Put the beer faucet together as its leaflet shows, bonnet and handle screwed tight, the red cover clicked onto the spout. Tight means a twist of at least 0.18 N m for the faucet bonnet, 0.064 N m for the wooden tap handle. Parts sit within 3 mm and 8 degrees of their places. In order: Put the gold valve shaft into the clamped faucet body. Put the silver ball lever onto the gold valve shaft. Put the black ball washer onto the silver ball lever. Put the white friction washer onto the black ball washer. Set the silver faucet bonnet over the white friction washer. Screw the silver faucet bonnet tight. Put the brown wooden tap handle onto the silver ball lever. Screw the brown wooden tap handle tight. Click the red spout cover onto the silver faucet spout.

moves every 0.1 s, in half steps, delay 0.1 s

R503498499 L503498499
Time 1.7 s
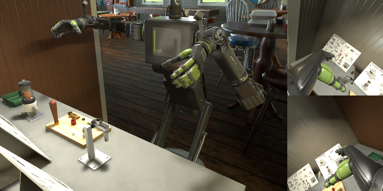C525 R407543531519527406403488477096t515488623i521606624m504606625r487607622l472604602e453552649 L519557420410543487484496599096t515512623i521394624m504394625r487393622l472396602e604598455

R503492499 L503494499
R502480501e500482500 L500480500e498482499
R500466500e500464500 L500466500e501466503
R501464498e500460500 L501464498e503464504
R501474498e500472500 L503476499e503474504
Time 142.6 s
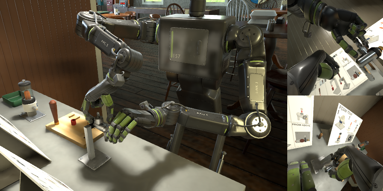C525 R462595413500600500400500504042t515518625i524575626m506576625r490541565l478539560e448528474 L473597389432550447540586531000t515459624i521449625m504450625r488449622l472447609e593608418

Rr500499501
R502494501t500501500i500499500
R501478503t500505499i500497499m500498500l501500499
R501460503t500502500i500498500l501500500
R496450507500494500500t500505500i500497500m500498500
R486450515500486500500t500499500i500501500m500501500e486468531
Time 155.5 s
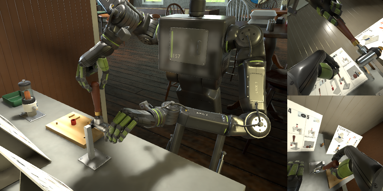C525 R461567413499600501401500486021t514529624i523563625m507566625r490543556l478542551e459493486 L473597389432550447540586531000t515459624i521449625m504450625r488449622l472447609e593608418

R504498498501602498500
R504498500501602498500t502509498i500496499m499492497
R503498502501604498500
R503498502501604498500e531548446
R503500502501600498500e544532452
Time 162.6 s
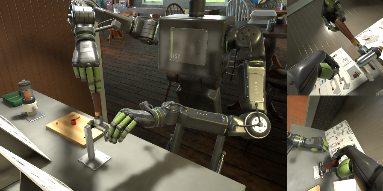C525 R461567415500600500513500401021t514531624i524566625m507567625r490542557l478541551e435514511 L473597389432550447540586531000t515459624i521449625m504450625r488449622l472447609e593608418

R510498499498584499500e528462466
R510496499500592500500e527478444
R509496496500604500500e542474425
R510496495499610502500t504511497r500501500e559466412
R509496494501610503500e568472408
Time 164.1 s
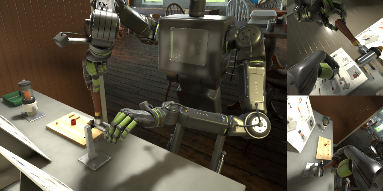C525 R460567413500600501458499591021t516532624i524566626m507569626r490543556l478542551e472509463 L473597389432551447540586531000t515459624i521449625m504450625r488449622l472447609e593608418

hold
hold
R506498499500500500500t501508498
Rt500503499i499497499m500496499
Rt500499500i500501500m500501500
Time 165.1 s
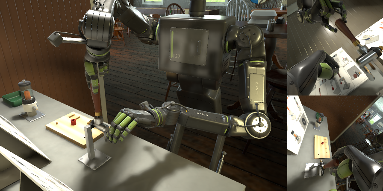C525 R460567412500600500467500594031t516527624i524572626m507575626r490542557l478542551e474509462 L474597389432550447540586531000t515459624i521449625m504450625r488449622l472447609e593608418

Ri499500500m500497500r500499506l500499502
R501498503500480500500l501498503e492498505
R502498504500452500500r500499505
R504496505500424500500r500500502
R504496505500404500500t499499501m500498500r500500502l500500501
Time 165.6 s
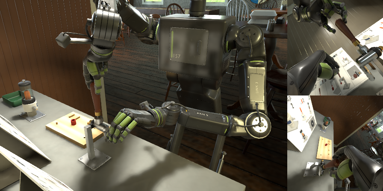C525 R461567412500600500444500583037t516522624i523573625m507574625r490540565l479538557e472507464 L474597389432550447540586531000t515459624i521449625m504450625r488449622l472447609e593608418

R506496506500394500500l500500501
R504496505500390500500e445478563
R504498505500390500500l500501501
R504498505500390500500
R503498507500390500500l500501501e434498581
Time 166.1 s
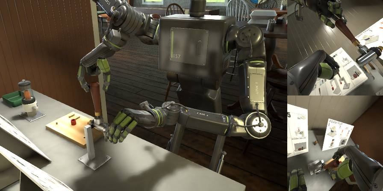C525 R462567413500600500400500496038t515521625i523573625m507573626r490540566l479539559e461498480 L474597389432550447540586531000t515459624i521449625m504450625r488449622l472447609e593608418

R502498508500390500500
R502498508501390498500e430530586
R500500507501390498500
R499500506498398499500
R497500505500410500500e458548549
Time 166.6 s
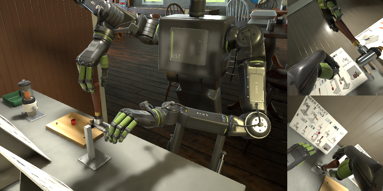C525 R463567414500600500454500411037t515521625i523573625m507572626r490540566l479539559e443503502 L473597389432550447540586531000t515459624i521449625m504450625r488449622l472447609e593608418

R498500503501418498500
R497498501501420498500m500501500
R497500501501422498500
R497500501501420498500
R497500501501414498500
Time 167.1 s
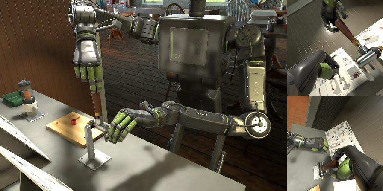C525 R461567415500600500528500404038t515521625i523573625m507573626r490540566l479539559e434517510 L473597389432550447540586531000t515459624i521449625m504450625r488449622l472447609e593608418

R499500502500412500500
R500500500500404500500
R498498499500394500500e526524412
R499498497500388500500
R499498497500388500500
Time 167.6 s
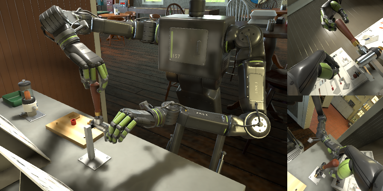C525 R459567414500600500593500463038t515521625i523573625m507573626r490540566l479539559e435528496 L473597389432551447540586531000t515459624i521449625m504450625r488449622l472447609e593608418

R501498498500402500500
R503498499502420501500t500504500i500499501m500497500e563496417
R503498502502450504500t500506500i500496501m500495500
R503496502501480503500t500506500i500495500m500494500
Rt500506500i500493500m500494500
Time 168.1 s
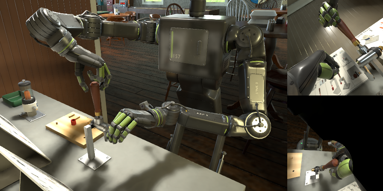C525 R459567413501600500595499532032t515524625i523572626m507571626r490540566l479539559e448530474 L474597389432550447540586531000t515459624i521449625m504450625r488449622l472447609e593608418

Rt500505500i500494500m500494500
Rt500505500i500499500m500500499
Rt500502499i500497499m500497499
Rt501506498i500494498m500495498r500500499l500500499
Rt501510497i499491498m499492498r500500497l501500497
Rt501511497m499492497
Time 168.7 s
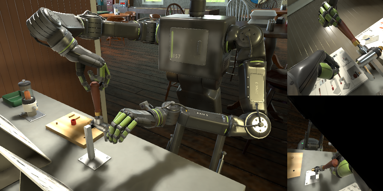C525 R460567413501600500594499533023t515530625i524568626m507568626r490540566l479539559e449530473 L474597389432550447540586531000t515459624i521449625m504450625r488449622l472447609e593608418

Rt501511497r500500497l501501497
R500498504501520503500r500500497
R500498504501548503500i499492498r500500497l500500498
R500498504499576502500r500500497l500500498e448500574
R500498507499600502500
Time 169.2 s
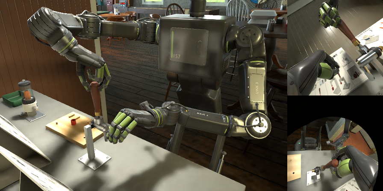C525 R460567413500600500598500517021t515530624i524566626m506566625r490540561l479540555e445530477 L474597389432550447540586531000t515459624i521449625m504450625r488449622l472447609e593608418

R503498507498612499500r500501497l500501498e445488605
R506498506498614499500
R506498506498606499500
R507498504497600501500r499501498l500501498e489464568
R510498504497594501500e504442551
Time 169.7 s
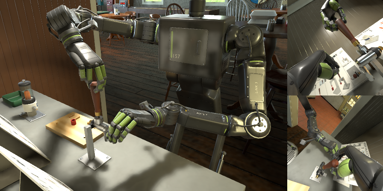C525 R460567414500600501570501428021t514530624i524566626m506566625r491541558l479541552e433526503 L473597389432550447540586531000t515459624i521449625m504450625r488449622l472447609e593608418

R510498504498586499500e513438532
R510498504500582500500t503512497r500502499
R511498502500582500500
R512498500499582502500
R512498500499584502500e528462463
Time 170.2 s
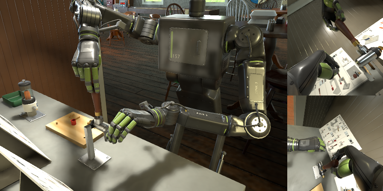C525 R461567414500600500495500400021t513530624i524566626m506566625r490543556l478542551e436511510 L473597389432551447540586531000t515459624i521449625m504450625r488449622l472447609e593608418

R510498499500594500500e530476443
R511498497500604500500
R510496495499610502500
R510496495499612502500e569472406
R509498494499612502500e573484408
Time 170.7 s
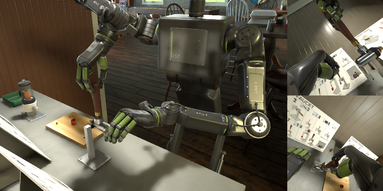C525 R461567414501600500418501442021t513530624i524566626m506566625r490543556l478542551e447502495 L473597389432550447540586530000t515459624i521449625m504450625r488449622l472447609e593608418

R507498493499612502500e569500411
R504496493499612502500t505511497m501493498e563516417
R502498492500612500500e560524422
R502498492500610500500e555532430
R500496493499610502500e545542438
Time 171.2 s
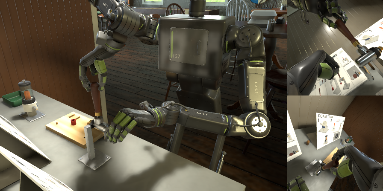C525 R461567413501600500410500543021t513530624i524566626m506567626r490543556l478542551e463503473 L473597389432550447540586530000t515459624i521449625m504450625r488449622l472447609e593608418

R499498494500596500500e535542451
R501498498500576500500e540522461
R504498498499546502500e535506477
hold
R502498497497504501500i498491498
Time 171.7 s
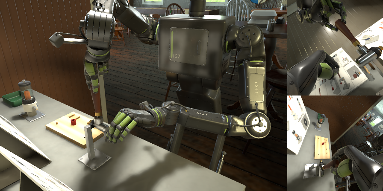C525 R460567413500600501465499594021t516532624i524566626m507569626r490543556l478542551e473509462 L473597389432550447540586531000t515459624i521449625m504450625r488449622l472447609e593608418

R502498497
Rt502508498i498492498m500491497
Rt501503499i500497499m500496499
Rt500499500i500501500m500501500
Rt500497500i500503500m500503500
Rt500495500i500504500m500504500
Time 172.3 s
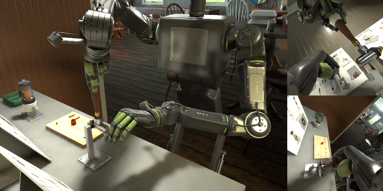C525 R460567412500600500467500594023t516531624i524568626m507570626r490543556l478542551e474509462 L473597389432550447540586531000t515459624i521449625m504450625r488449622l472447609e593608418

Rt500492500i500505499m500505499r500498504l500499503
Rt500493500
Rt500495500m500501498r500498507l501498506
R502496504500498500500i499500500m500497499l500499504
R502498504500478500500i500499500m500497500r500500504l500500503e493496507
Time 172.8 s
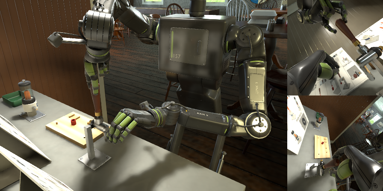C525 R460567412500600500467500594038t516522624i524574625m507576625r490541560l478540554e474509462 L474597389432550447540586531000t515459624i521449625m504450625r488449622l472447609e593608418

R502498504500450500500i500499500r500500502l500500502
R502498504500422500500m500498500r500500502
R504496505500402500500
R506496506500392500500m500498500r500500501l500500501e458462556
R506496506500390500500e442478563
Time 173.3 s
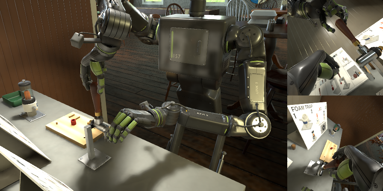C525 R461567412500600500422500563037t516522624i524573625m507574625r490540565l478540558e470502469 L474597389432550447540586531000t515459624i521449625m504450625r488449622l472447609e593608418

R504498505500390500500e438484570
R503498507500390500500l501499501
R505498508500388500500
R504498509500390500500e433516586
R500498507500390500500e432528587
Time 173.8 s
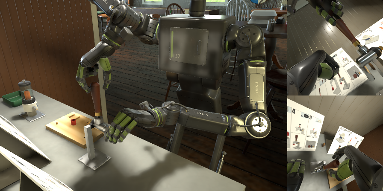C525 R462567413500600500404500473036t516522624i524573625m507573625r490540566l479539560e453498489 L474597389432550447540586531000t515459624i521449625m504450625r488449622l472447609e593608418

R500500507501392498500m500501500
R499500506501400498500
R495500504501410498500e458550549
R496500502501418498500
R499500502501420498500
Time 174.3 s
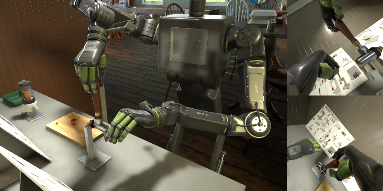C525 R462567415500600500479500402037t516521624i524573625m507573625r490540566l479539560e438509508 L473597389432551447540586531000t515459624i521449625m504450625r488449622l472447609e593608418

R499500502500420500500m500499500
R496500502498420499500
R497500501501416498500
R497498501501410498500
R500498500500402500500
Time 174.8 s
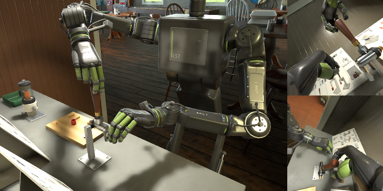C525 R461567415500600500544500410036t516521624i524573625m507573625r490540566l479539560e432523507 L473597389432550447540586531000t515459624i521449625m504450625r488449622l472447609e593608418

R499498497500394500500e528526409
R499498497500388500500
R501498498500388500500
R503500499500404500500e562500402
R503498499502424501500t499502501i500497500m500496500
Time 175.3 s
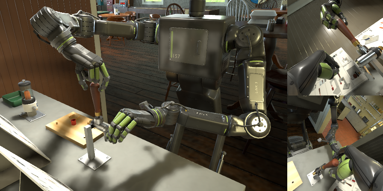C525 R459567414501600500599499486036t516521624i524573625m507572625r490540566l479539560e440531484 L473597389432551447540586531000t515459624i521449625m504450625r488449622l472447609e593608418

R502494501501452503500t499503501i500495500m500495500
R503498502t500504500m500495500
Rt500506500i500495500m500494500
Rt500505500i500495500m500500499
Rt500505500i499500500m500501499
